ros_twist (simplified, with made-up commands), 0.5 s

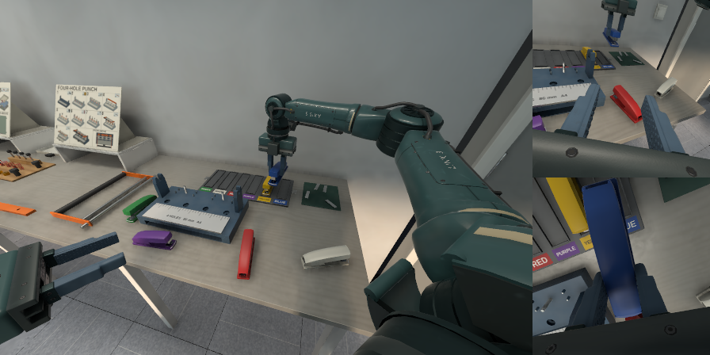R 542 -331 1025, 0 0 -100, -79 -61 0, 30. L 391 92 1075, 26 -95 -18, -97 -26 1, 48. Base. Camera 107 -44 1342, 72 -41 -55, -49 -87 0

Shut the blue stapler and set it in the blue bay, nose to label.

right_twist: {linear: {x: 0.042, y: -0.085, z: -0.138}, angular: {x: 0.00, y: -0.01, z: 0.23}}
right_gripper: {position: 0.020}
left_twist: {linear: {x: 0.000, y: 0.001, z: 0.000}, angular: {x: 0.00, y: 0.00, z: 0.00}}
left_gripper: {position: 0.048}
cmd_vel: {linear: {x: 0.000, y: 0.000}, angular: {z: 0.000}}
